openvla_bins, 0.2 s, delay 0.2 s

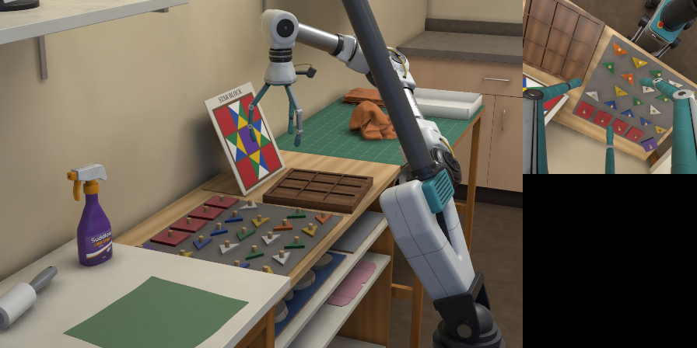R 51 -99 2163, 1 95 31, -42 29 -86, 124, tips 0 -68 200, 60 35 200, -60 35 200. Base. Camera 1590, 0 -95 -32

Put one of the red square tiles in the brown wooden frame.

110 138 143 128 128 128 132 128 134 128 123 125 128 133 125 128 128 128 128
